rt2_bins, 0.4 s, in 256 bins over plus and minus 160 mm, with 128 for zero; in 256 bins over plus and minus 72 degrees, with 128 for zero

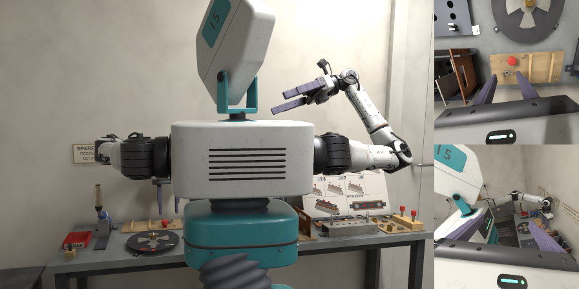R 311 -185 500, -13 94 -31, 93 1 -36, 128. L 570 203 61, 0 0 -100, -19 98 0, 55. Base. Camera -735 133 485, 99 -10 -11, -10 -99 0

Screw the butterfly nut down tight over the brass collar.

0 128 128 128 128 128 128 0 128 128 113 128 128 130 146 128 128 128
